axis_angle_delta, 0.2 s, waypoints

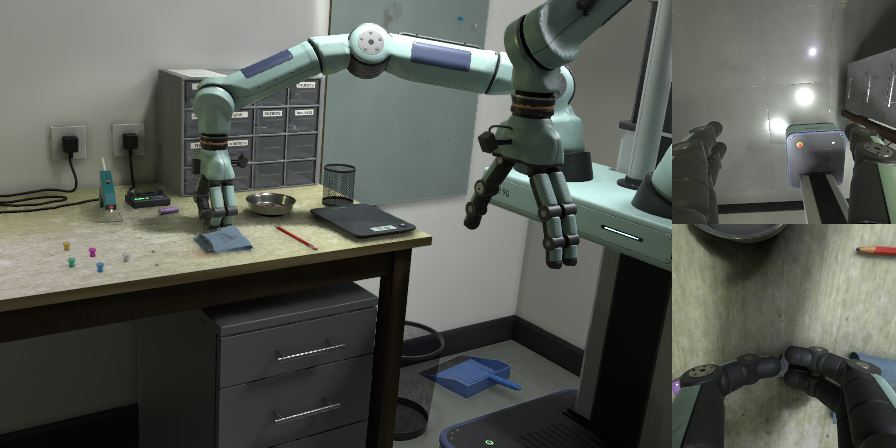R 721 -532 2, 1 0 -100, -2 100 0, 3, tips 0 -15 158, 15 10 160, -15 11 160. L 580 235 199, 0 0 -100, 0 -100 0, 152, tips 0 92 177, 15 -91 178, -15 -91 178. Camera 1405 999 532, -53 -80 -29, -84 54 6

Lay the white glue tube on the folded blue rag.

right position: 0.0 0.0 0.2; gripper: 0.0; thumb: 0.0 0.2 -0.1; index: 0.0 -0.2 -0.1; middle: 0.0 -0.4 -0.2
left position: 0.0 0.0 0.0
